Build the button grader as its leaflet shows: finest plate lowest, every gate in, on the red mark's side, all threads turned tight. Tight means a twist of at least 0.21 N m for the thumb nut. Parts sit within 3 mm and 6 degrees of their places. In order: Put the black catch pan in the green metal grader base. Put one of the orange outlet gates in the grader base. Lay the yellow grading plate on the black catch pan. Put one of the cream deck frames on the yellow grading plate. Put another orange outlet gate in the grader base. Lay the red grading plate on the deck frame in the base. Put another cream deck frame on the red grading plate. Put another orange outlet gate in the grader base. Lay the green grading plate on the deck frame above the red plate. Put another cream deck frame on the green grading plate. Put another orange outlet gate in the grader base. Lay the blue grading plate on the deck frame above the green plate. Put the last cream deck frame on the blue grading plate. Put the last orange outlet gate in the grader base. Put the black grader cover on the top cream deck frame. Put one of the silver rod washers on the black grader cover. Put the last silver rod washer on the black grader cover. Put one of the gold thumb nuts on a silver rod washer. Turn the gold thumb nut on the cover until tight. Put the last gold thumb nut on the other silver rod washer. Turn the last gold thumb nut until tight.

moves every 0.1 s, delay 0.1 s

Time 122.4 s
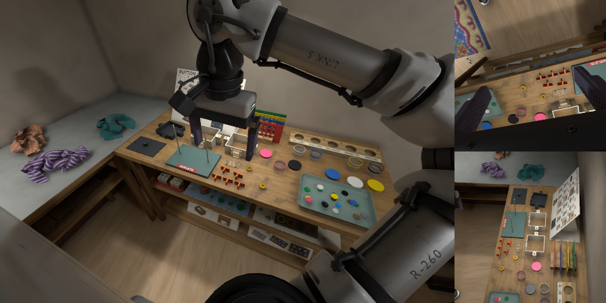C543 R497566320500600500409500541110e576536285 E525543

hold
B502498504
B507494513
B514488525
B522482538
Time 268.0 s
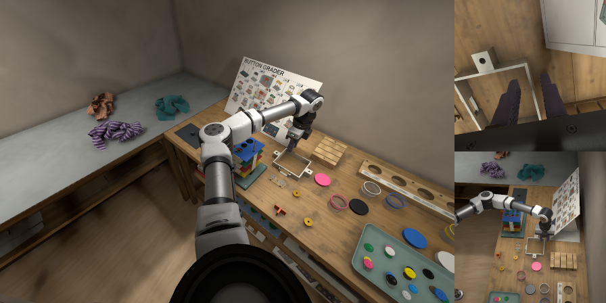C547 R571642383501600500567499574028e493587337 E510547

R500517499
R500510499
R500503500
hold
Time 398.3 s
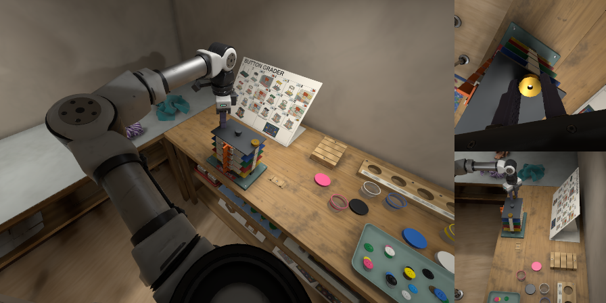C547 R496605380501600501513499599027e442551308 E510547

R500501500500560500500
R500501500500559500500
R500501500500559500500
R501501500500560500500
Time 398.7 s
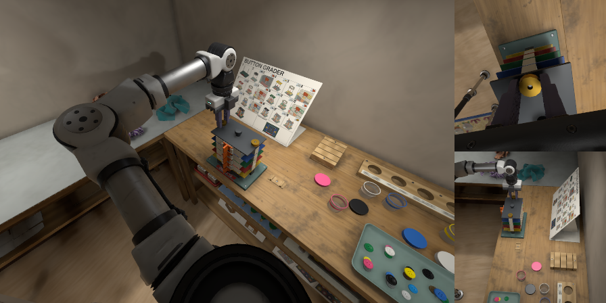C547 R496605380501600501583499555027e441556309 E510547

R501501500500560500500
R501502500500559500500
R501502500500559500500e500512504
R501502500500559500500
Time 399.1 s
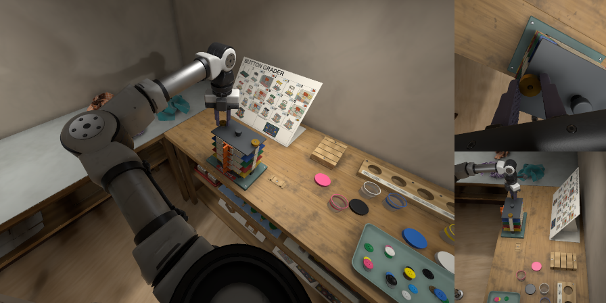C547 R496605380501600501596499473027e441560310 E510547

R501502500500560500500
R501502500500560500500
R501502500500559500500e501500501
R501502500500559500500e501495500
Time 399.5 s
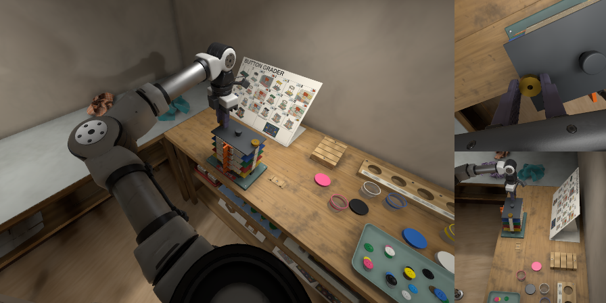C547 R496605380501600500542500409027e441562310 E510547

R501502500500560500500
R501502500500560500500
R501502500500559500500
R502502500500559500500e501496500
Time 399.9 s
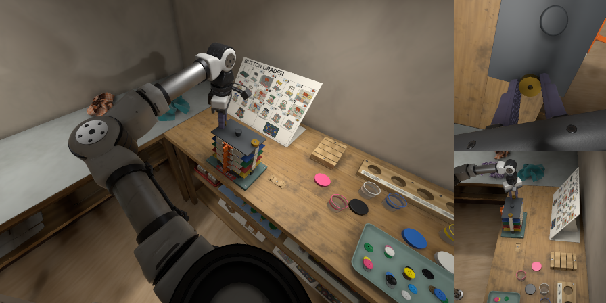C547 R496605380501600500459501409027e441563311 E510547

R501502500500559500500
R501502500500556500511
R501502500500536500500
R501502499500514500500
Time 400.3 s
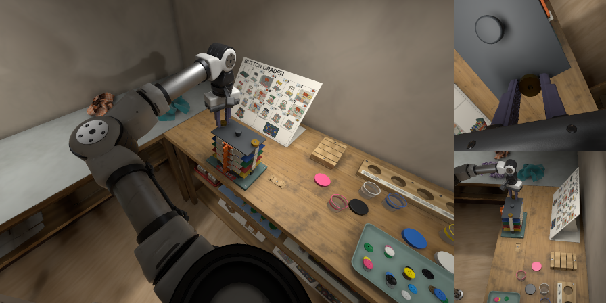C547 R496605381501600500406501466027e441563311 E510547

hold
hold
hold
R500500500500496500500
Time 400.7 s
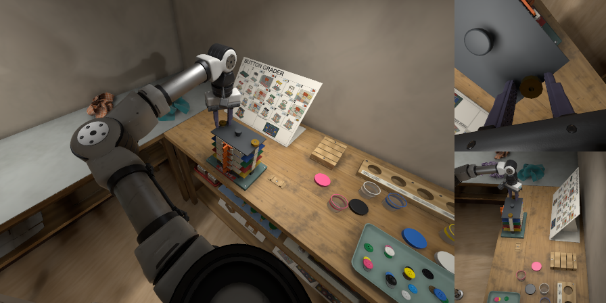C547 R496606380501600500404501471038e441563311 E510547

R500500501500477500500
R500500501500456500500
R500499500500444500500
R500499500500442500500
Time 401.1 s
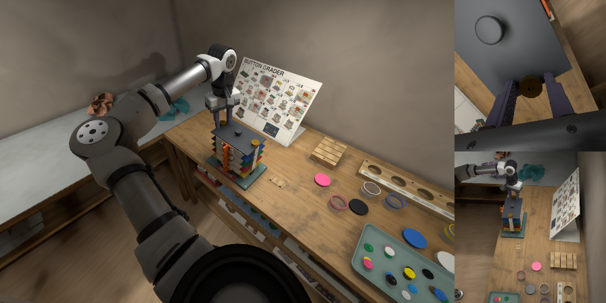C547 R496606380501600500418501442038e441562311 E510547

R500500500500442500500e501487497
R500500500500442500500
R500500500500442500500
R500500500501442500500
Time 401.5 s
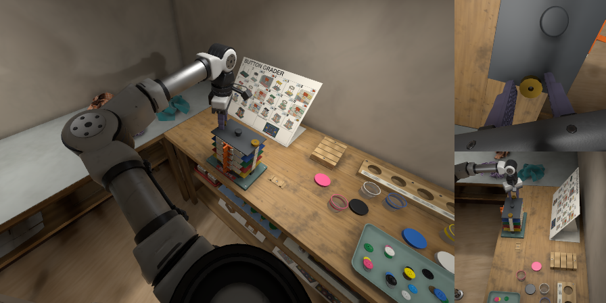C547 R496606380501600500499500400038e442556309 E510547

R500500500500442500500
R500500500500443500500
R500500500500443500500
R500500500500442500500
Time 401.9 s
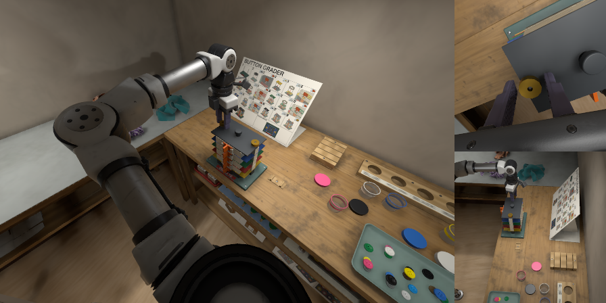C547 R496606380501600500573499432038e443552308 E510547

R500499500500442500500
R500500500500442500500e500498499
R500500500500442500500e499502500
R500500500500442500500e500499499
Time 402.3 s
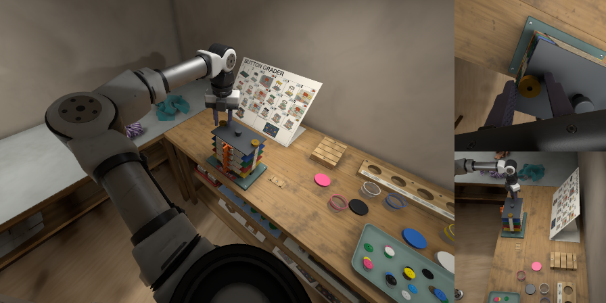C547 R497606380501600500600499509038e443550308 E510547

R500499500500442501500e500502500
R500500500500442501500
R500501500500442500500e500497499
R500500500500446500500e498503500
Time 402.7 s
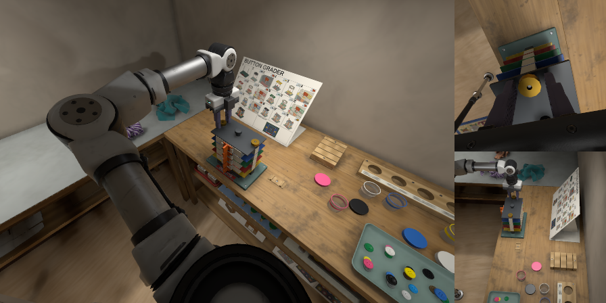C547 R496605380501600500559499580038e443548307 E510547

R500500500500466500500
R500500500500487500500
R500500500
hold
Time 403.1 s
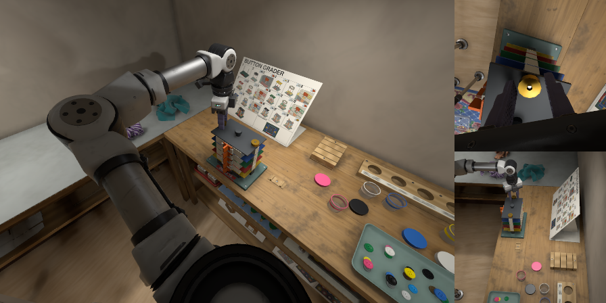C547 R497605380501600500522500598038e443550307 E510547

R500500500500500500479
R500500500
hold
hold
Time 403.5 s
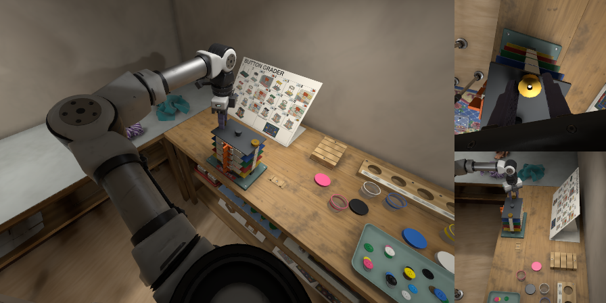C547 R497605380501600500522499598027e443550307 E510547

hold
hold
R500500500500504500500
R500500500500524500500
R500500500500546500500
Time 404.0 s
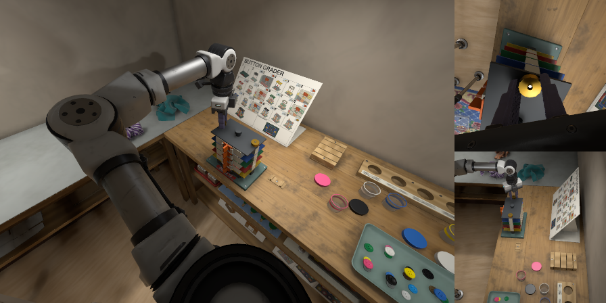C547 R496605380501600500527499596027e443550308 E510547

R500500500500557500500
R500500500500559500500
R500500501500559500500
R500500501500559500500e499516505
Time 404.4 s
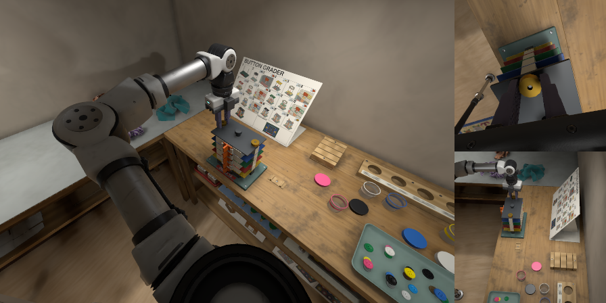C547 R496605380501600500589499546027e442555309 E510547

R500500501500559500500
R501500501500559500500
R501500501500559500500
R501500501500560500500
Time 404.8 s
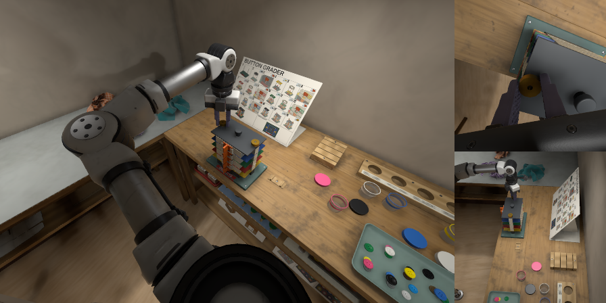C547 R496605380501600500593499464027e441560310 E510547

R501501501500560500500
R501501501500559500500
R502501500500559500500
R502501500500559500500e500496499
